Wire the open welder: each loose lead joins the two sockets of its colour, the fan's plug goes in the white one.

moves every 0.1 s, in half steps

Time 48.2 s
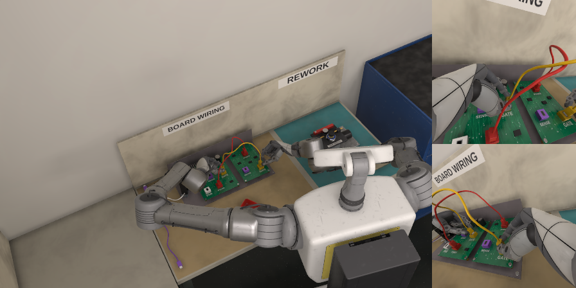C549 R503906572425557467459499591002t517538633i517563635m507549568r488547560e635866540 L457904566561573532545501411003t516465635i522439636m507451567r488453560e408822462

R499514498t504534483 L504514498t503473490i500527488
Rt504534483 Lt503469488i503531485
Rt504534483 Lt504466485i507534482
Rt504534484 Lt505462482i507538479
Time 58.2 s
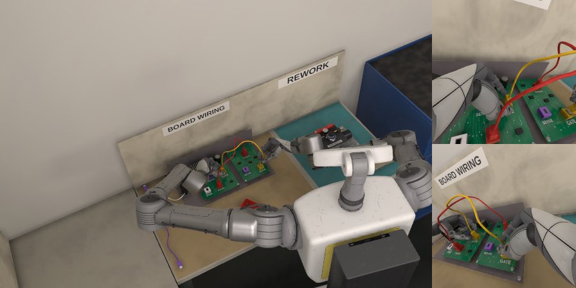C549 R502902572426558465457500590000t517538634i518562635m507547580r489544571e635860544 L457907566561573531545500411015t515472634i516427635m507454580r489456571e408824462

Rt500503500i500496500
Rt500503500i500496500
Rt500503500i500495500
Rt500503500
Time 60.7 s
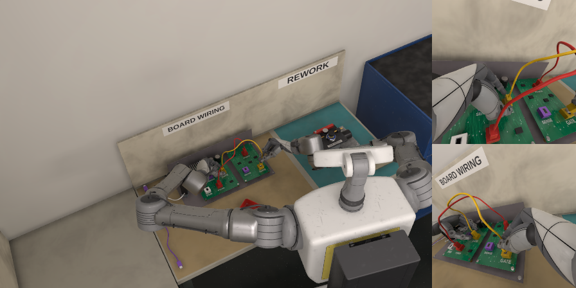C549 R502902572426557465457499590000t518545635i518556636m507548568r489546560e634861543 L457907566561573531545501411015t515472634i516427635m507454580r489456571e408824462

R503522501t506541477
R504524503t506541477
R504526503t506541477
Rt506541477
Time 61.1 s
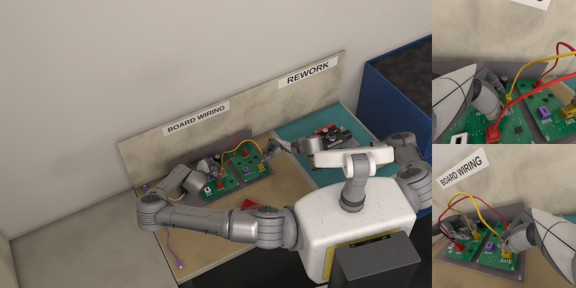C549 R502902572426557465456499590000t518546635i519556636m507548568r489547560e634862543 L457907565561573532545501411015t515472634i516427635m507454580r489456571e408824462

Rt505541477
Rt505541477
Rt505541477
Rt505541477
R504526503t505541477
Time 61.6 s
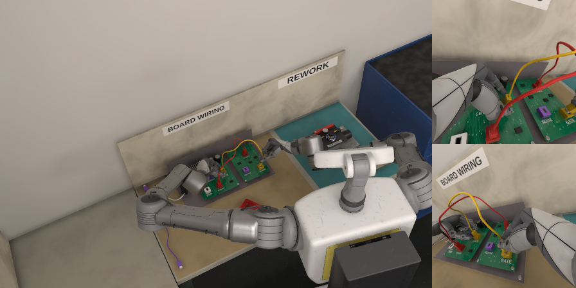C549 R502902572426557465456499590000t518545635i519556636m507548568r489547560e634862543 L457907565561573531545501411015t515472634i516427635m507454580r489456571e409824462

R504530503t505541477
R504534503t505541477
R504540503t505541477
R504544503t505541477
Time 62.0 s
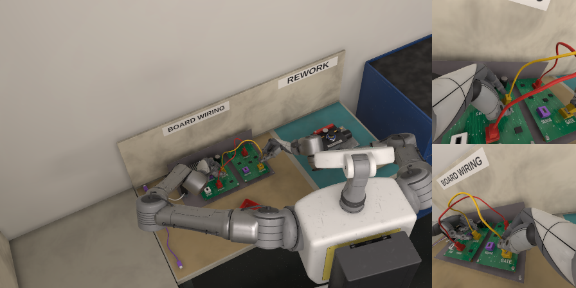C549 R502902572425556464456498590000t518546635i519556636m507548568r489547560e634862543 L457907565561573532545501411015t515472634i516427635m507454580r489456571e409824462

R504548503t505541477
Rt505541477
R507548505t506541477
Rt506541477
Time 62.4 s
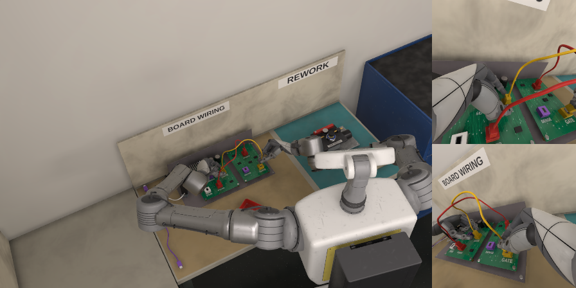C549 R501902571425556464456498590000t518545635i519555635m507548568r489547560e633863542 L458907565561573532545501411015t515472634i516427635m507454580r489456571e409824463

R508548507t506541477
Rt506541477
R507548510t506541477
Rt506541477
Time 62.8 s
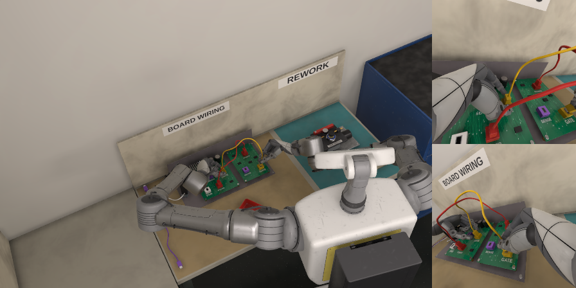C549 R502902571425556464456498590000t518545635i519555635m507548568r489547560e634864542 L458907565561573532545501411015t515472634i516427635m507454580r489456571e409824463

R506548511t506541477
R505548509t506541477
Rt506541478
R505548506t506541478
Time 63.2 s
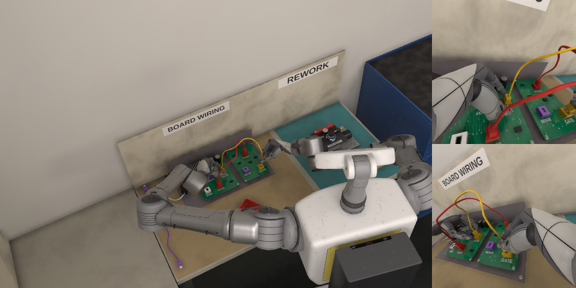C549 R502902571425556464456498590000t518545635i519555635m507548568r489547560e633863542 L458907565561573532545501411015t515472634i516427635m507454580r489456571e409824463

Rt506541477
Rt506541477
Rt506541477
Rt506541478
R506546508t506541478
R506538508t506541478
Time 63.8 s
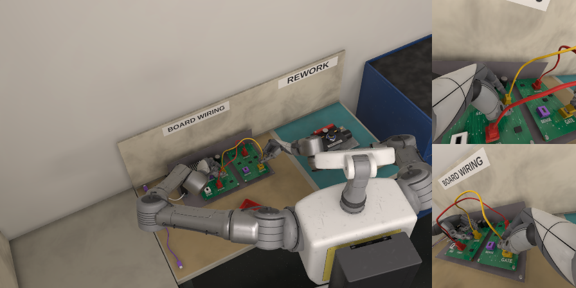C549 R502902571425556464456498590000t518545635i519555635m507548568r489547560e634863542 L458907565561573532545501411015t515472634i516427635m507454580r489456571e409824463

R506530508t506541477
R506518508t506541477
R508508507t506541477e502484508
R508502503t506541477e502484508
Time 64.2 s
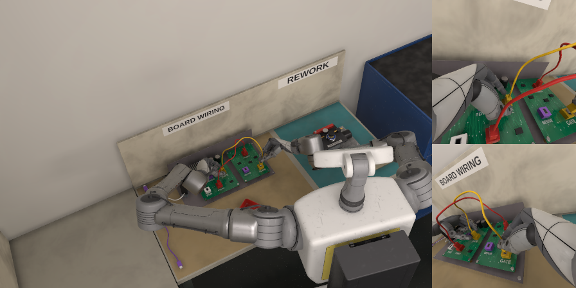C549 R502902572426557465457499590000t518545635i519555635m507548568r489547560e634861543 L457907566561573531545500411015t515472634i516427635m507454580r489456571e409824463

R504498500t506542477e500490504
R504498498t506542477e496496502
Rt505542477e496500500
Rt506542477
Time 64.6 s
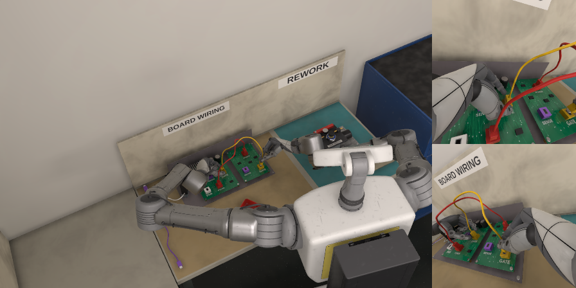C549 R502902572426558465457500590000t518545635i519555635m507548568r489547560e635860544 L457907566561573531545500411015t515472634i516427635m507454580r489456571e408824462

Rt506542477
Rt506542477
Rt506542478
Rt504534483i505470483m500500501r500499501
Rt501512493i502490494m500499506r500498505
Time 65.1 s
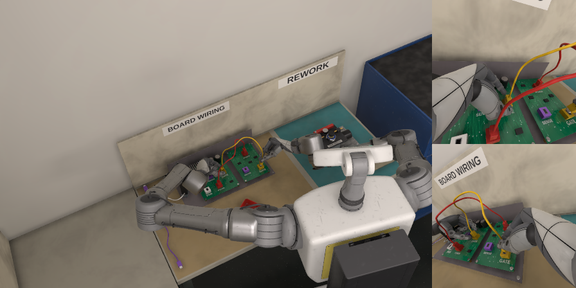C549 R502902572426558465457500590000t518545635i519556635m507548569r489546561e635860544 L457907566561573531545500411015t515472634i516427635m507454580r489456571e408824462

Rt498490499i498511500r500496508
Rt497484499i497516500m500498509r500499507
R502498499t497482500i497519501m500500507r500499506
Rt498491500i498509500m500500502
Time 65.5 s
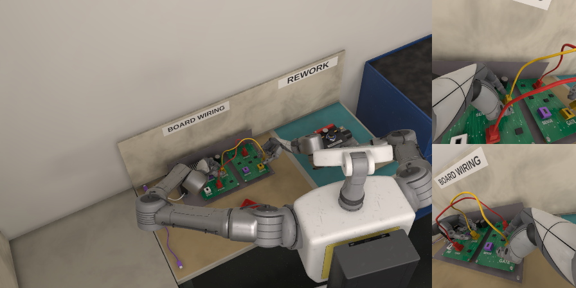C549 R502902572426558465457500590014t515530634i516572635m507547579r489544570e635860544 L457907566561573531545500411015t515472634i516427635m507454580r489456571e408824462

Ri500502500m500501502
Rr500500501
R502502499
R502508499
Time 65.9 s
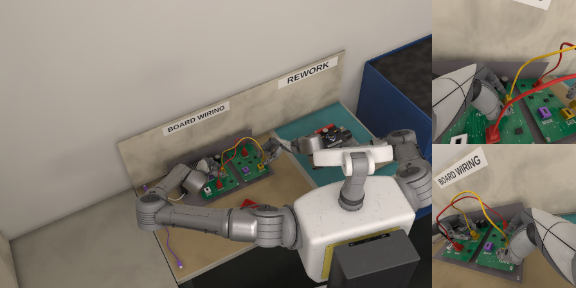C549 R502902572426558465457500590015t515529634i517572635m507547580r489544571e635860544 L457907566561573531545500411015t515472634i516427635m507454580r489456571e408824462

R503512496t500501500
R503514496
R504514498498500501500
R504512498
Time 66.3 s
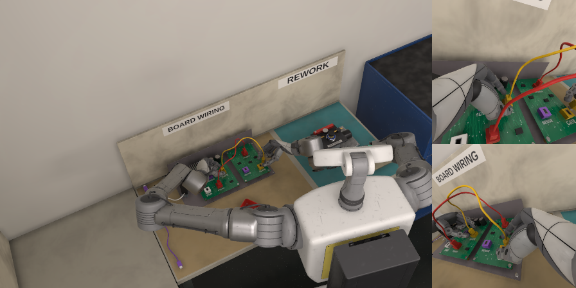C549 R503905572426557464457500590014t515530634i517572635m507547580r489544571e634862543 L457907566561573531545500411015t515472634i516427635m507454580r489456571e408824462

R503508496
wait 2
R502498499i500499500
Rt501503500i500496500
hold
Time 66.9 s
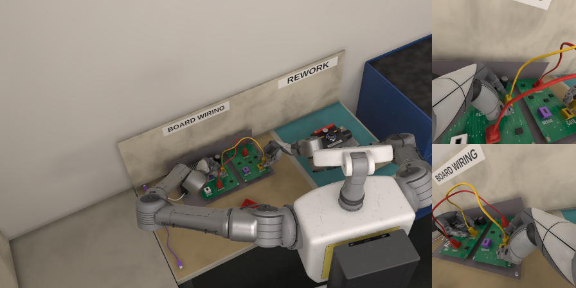C549 R503906572426557464457500590013t515530634i517571635m507547580r489544571e634863542 L457907566561573531545500411015t515472634i516427635m507454580r489456571e408824462

Ri500496500
Rt500502500i500496500
Rt500502500i500496500
Rt500502500i500496500
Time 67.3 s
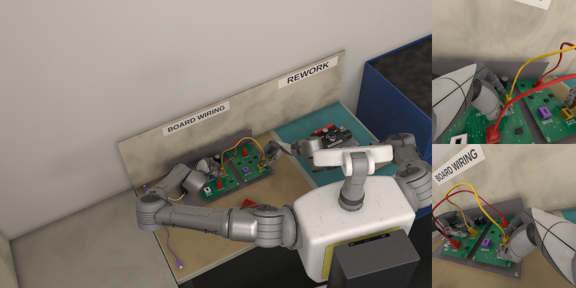C549 R503906572426557464457500590007t516533634i517566635m507547580r489544571e634863542 L457907566561573531545500411015t515472634i516427635m507454580r489456571e408824462

Rt500503500i500496500
Ri500496500
Rt500503500i500496500
Rt500503500i500495500
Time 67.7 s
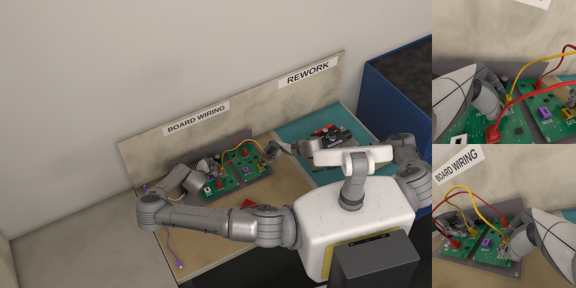C549 R503906572426557464457500590002t516536634i517561636m507547580r489544571e634863542 L457907566561573531545500411015t515472634i516427635m507454580r489456571e408824462

Rt500503501i500495500
Rt501503501i501495500
Rt501504501
Rt501505500
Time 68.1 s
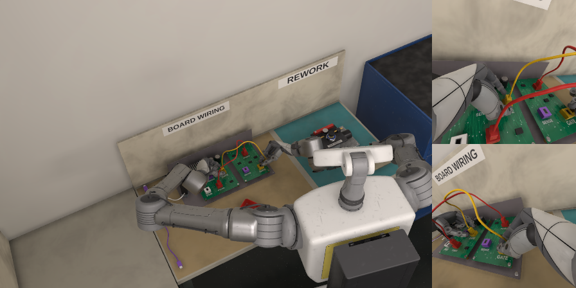C549 R503906572426557464457500590000t517540635i518556636m507547580r489544571e634863542 L457907566561573531545500411015t515472634i516427635m507454580r489456571e408824462

Rt501506500
Rt501512496i502488496m500500499r500500499
Rt503526488i505473487m500500496r500500497
Rt505538479i508461476
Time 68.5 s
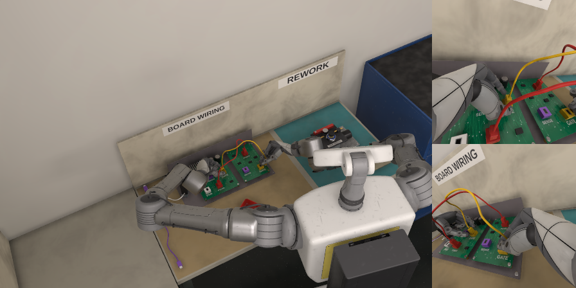C549 R503906572426557464457500590000t517544635i519554635m507547579r489544570e634863542 L457907566561573531545500411015t515472634i516427635m507454580r489456571e408824462

Rt505538479i508461476m500500497r500500497
Rt505538479i508462476m500500497r500500497
Rt505538479m500500497r500500497
Rt505537479m500500497r500500497
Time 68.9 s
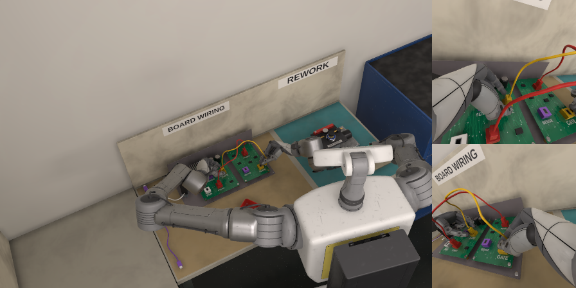C549 R503906572426557464457500590000t518545634i518554635m507547574r489544566e634863542 L457907566561573531545500411015t515472634i516427635m507454580r489456571e408824462

Rt505537479m500500497r500501497
Rt505537479m500500497r500501497
Rt505537480m500500497r500501497
Rt505537480m500500497
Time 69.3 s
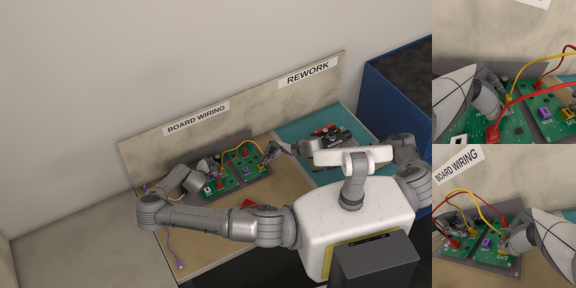C549 R503906572426557464457500590000t518545634i518554635m507547570r489545562e634863542 L457907566561573531545500411015t515472634i516427635m507454580r489456571e408824462

Rt505537480m500501497r500501498
Rt505537480r500501499
Rt505537480r500502499
Rt505537480
Rt505537480
Rt505537480
Rt505537480
Rt505537480
Rt505537480
Rt505537480
Rt505537480
Rt505537480
Rt505537480
Rt505537480
Rt505537480
Rt505537480
Rt505537480
Rt505537480
Rt505537480
Rt505537480
Rt505537480
Rt505537480
Rt505537480
Rt505537480
Rt505537480
Rt505537480
Rt505537480
Rt505537480
Rt505537480
Rt505537480
Rt505537480
Rt505537480
Rt505537480
Rt505537480
Rt505537480
Rt505537480
Rt505537480
Rt505537480
Rt505537480
Rt505537480
Rt505537480
Rt505537480
Rt505537480
Rt505537480
Rt505537480
Rt505537480
Rt505537480
R504496500t504535481i507464478m500500501r500499500
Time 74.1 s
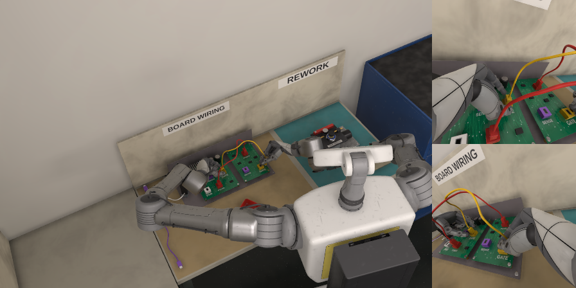C549 R503906572426557464457500590000t518545634i518554635m507548568r489547560e634863542 L457907566561573531545500411015t515472634i516427635m507454580r489456571e408824462

R510490502t502519491i504481490m500499504r500498504
R516482505t498496499i499506499m500499509r500499507
R523474509t498485500i498519500m500501508r500498509
R525466509m500500507r500498507
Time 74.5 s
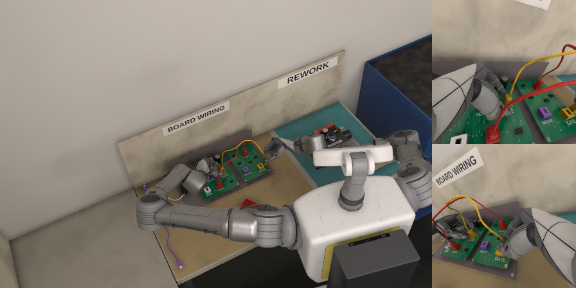C549 R506902574426557465457500590004t516536634i517565635m507548576r489544568e637860543 L457907566561573531545500411015t515472634i516427635m507454580r489456571e408824462

R525458509m500499504
R523454509m499499503
R520450508r500500501
R516450505t500499500
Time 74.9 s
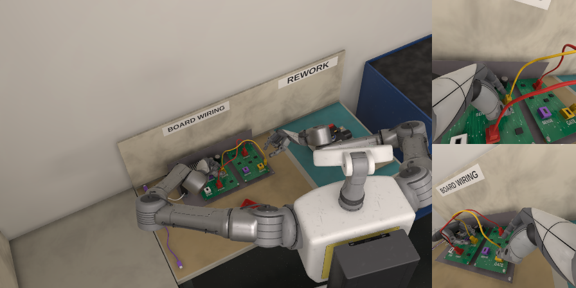C549 R511892576426557465457500590014t515529634i516572635m506547580r489543571e642851546 L457907566561573531545500411015t515472634i516427635m507454580r489456571e408824462

R513462502
R510476502500500500500
R507488501
hold
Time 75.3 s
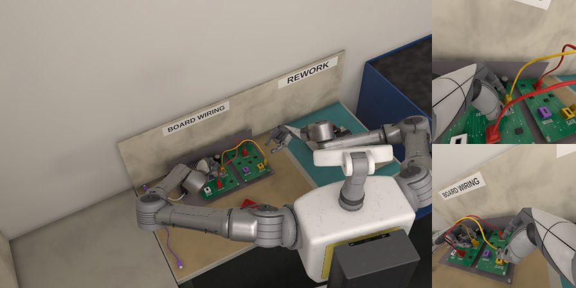C549 R512888576426557465457500590015t515529634i517572635m506547580r489543571e644846548 L457907566561573531545500411015t515472634i516427635m507454580r489456571e408824462

R501498497
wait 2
R503500496500504500500
R503502496501508497500
R502508495503514494500
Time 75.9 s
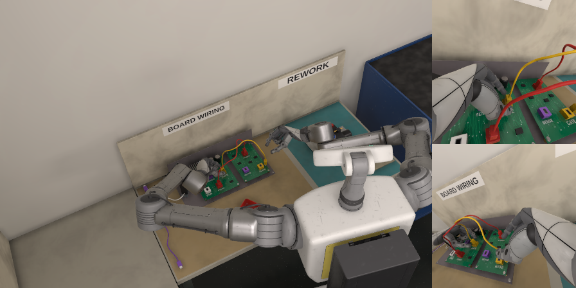C549 R512888576426558467460501592015t515529634i517572635m506547580r489543571e644848547 L457907566561573531545500411015t515472634i516427635m507454580r489456571e408824462

R501512493504520491500e489524492
R499516489503526489500
R499520489504530487500
R498522488504532487500
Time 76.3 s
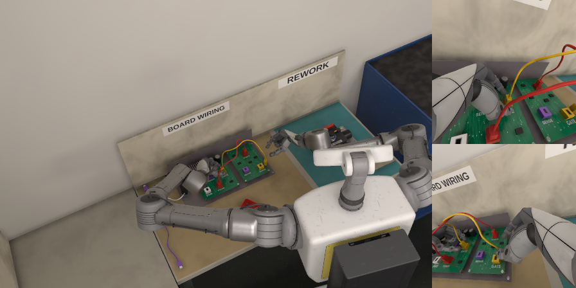C549 R511892575426565483477501597015t515529634i517572635m506547580r489543571e642855544 L457907566561573531545500411015t515472634i516427635m507454580r489456571e408824462

R499520489504532487500
R499518489504528487500
R498516492503524489500e463518499
R499512494503518492500
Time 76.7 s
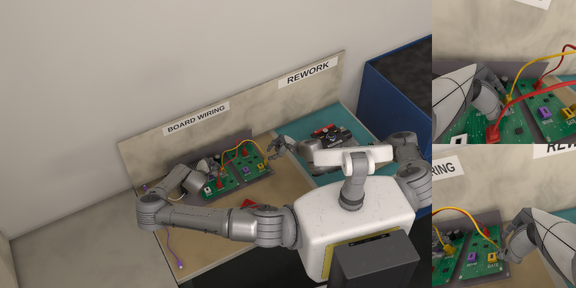C549 R511897574431572500499499600015t515529634i517572635m506547580r489543571e635861543 L457907566561573531545500411015t515472634i516427635m507454580r489456571e408824462

R500506496502510495500
R502502495501504497500
hold
hold
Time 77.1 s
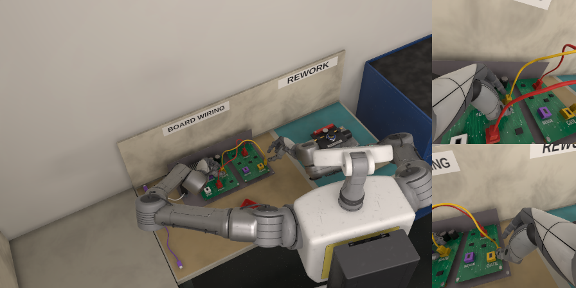C549 R511898574433574504504498600015t515529634i517572635m506547580r489543571e632863543 L457907566561573531545500411015t515472634i516427635m507454580r489456571e408824462

R502498499
hold
R498504501497500499500
R496514500496500497500
R491524500494498497500
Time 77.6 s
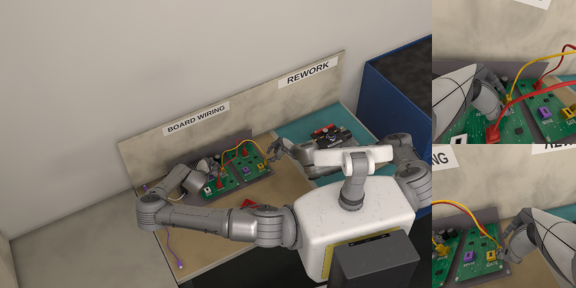C549 R510901574434575502503500600015t515529634i517572635m506547580r489543571e631863543 L457907566561573531545500411015t515472634i516427635m507454580r489456571e408824462

R488530502493498495500
R488528502494500497500
R491522500496500497500e483502502
R496516500
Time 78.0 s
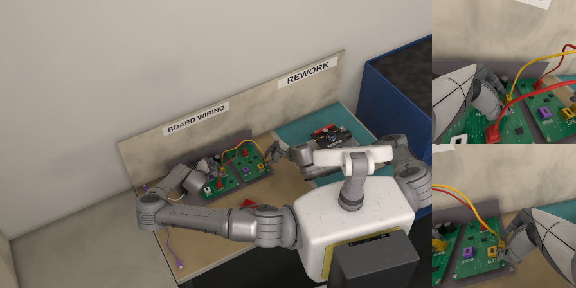C549 R507907575436577498503504600015t515529634i517572635m506547580r489543571e627864543 L457907566561573531545500411015t515472634i516427635m507454580r489456571e408824462

R499508498
hold
R502500499
Rt500501500
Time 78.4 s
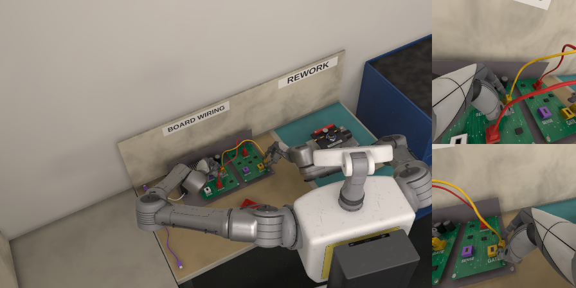C549 R507908575436577498503504600015t515529634i517572635m506547580r489543571e627864542 L457907566561573531545500411015t515472634i516427635m507454580r489456571e408824462

Rt501504500i500496500
hold
Rt501504500i500496500
Rt501503500i500496500
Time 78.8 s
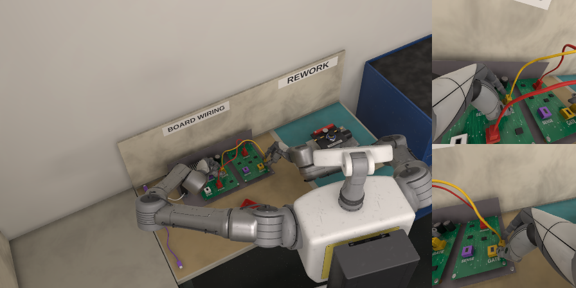C549 R507908575436577498503504600009t516533634i517569635m506547580r489543571e627865542 L457907566561573531545500411015t515472634i516427635m507454580r489456571e408824462

Rt500503500i500496500
Rt500503500i500496500
Rt500503500i500496500
Rt500499500i500499500
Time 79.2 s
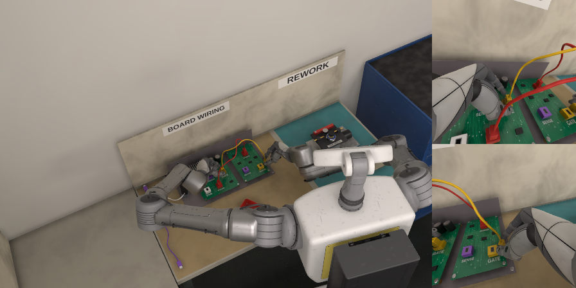C549 R507908575436577498503504600005t516535634i517565636m506547580r489543571e627865542 L457907566561573531545500411015t515472634i516427635m507454580r489456571e408824462

Rt501513496i502486495m500500498r500500498
Rt503528489i505473488m500500496r500500497
Rt504537482i507466481r500500497
Rt504536483m500500497r500500497
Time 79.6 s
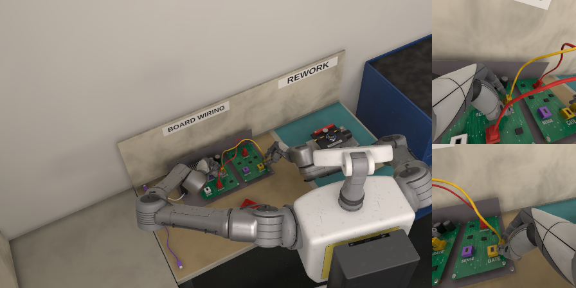C549 R507908575436577498503504600002t516537633i517563635m506547577r489543568e627864542 L457907566561573531545500411015t515472634i516427635m507454580r489456571e408824462

Rt504536482i507466481m500500497r500500497
Rt504536483m500500497r500500497
Rt504536483m500500497r500500497
Rt504536482m500500497r500501497
R504496498t504536482m500500497r500501497
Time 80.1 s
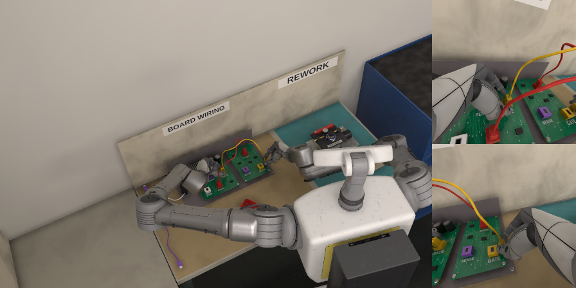C549 R507908575436577498503504600002t516537634i517563635m506548573r489544564e627865542 L457907566561573531545500411015t515472634i516427635m507454580r489456571e408824462

R504490498t504536482m500500497r500501497
R502482499t504536482m500500497r500501498
R500474500500498500500t504536483m500500497
R499470498500494500500t504536483m500501498r500502499
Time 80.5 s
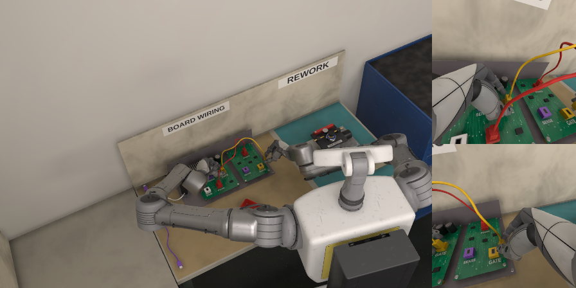C549 R507905575436577498502504600002t516538633i517563635m507548569r489545561e627863543 L457907566561573531545500411015t515472634i516427635m507454580r489456571e408824462

R495478496503484501500t504536482e506474515
R492488493504474500500t504536482
R489492492505470502500t504536482
R488496495505468502500t504536482
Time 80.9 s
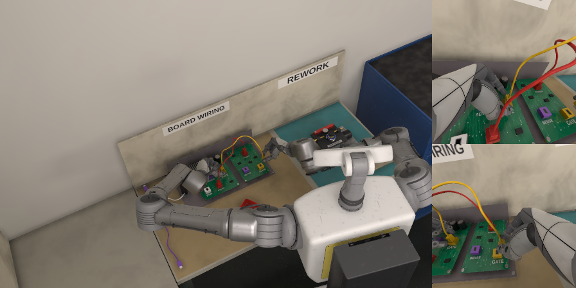C549 R505902573437577489485502599002t516538633i517563635m507549568r489547560e629858546 L457907566561573531545500411015t515472634i516427635m507454580r489456571e408824462

R487498493505466502500t504536482
R487496493504468503500t504536483
R491496496503474501500t504536483e497470515
R495496496503482501500t504536482e493474513
